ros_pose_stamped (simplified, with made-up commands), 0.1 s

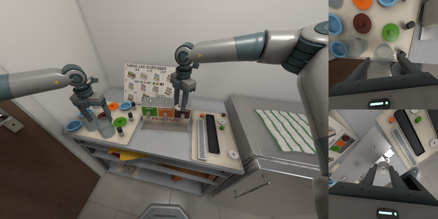R 594 -63 197, -1 -1 -100, -82 -57 1, 46. L 537 372 132, 0 0 -100, 4 -100 0, 100. Base. Head 2 42. Camera 139 5 581, 74 3 -67, 4 -100 0
right_pose: {position: {x: 0.5942, y: -0.0630, z: 0.1970}, orientation: {x: 0.886, y: -0.464, z: -0.003, w: 0.006}}
right_gripper: {position: 0.0465}
left_pose: {position: {x: 0.5367, y: 0.3720, z: 0.1317}, orientation: {x: -1.000, y: -0.021, z: -0.001, w: 0.000}}
left_gripper: {position: 0.1000}
base: {forward: 0.0000, left: 0.0000, turn_left: 0.000}
head: {pan: 0.036, tilt: 0.734}

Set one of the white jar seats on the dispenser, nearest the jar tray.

right_pose: {position: {x: 0.6233, y: -0.0029, z: 0.2070}, orientation: {x: 0.903, y: -0.429, z: -0.002, w: 0.000}}
right_gripper: {position: 0.0430}
left_pose: {position: {x: 0.5367, y: 0.3719, z: 0.1320}, orientation: {x: -1.000, y: -0.021, z: -0.001, w: 0.000}}
base: {forward: 0.0000, left: -0.0002, turn_left: 0.000}
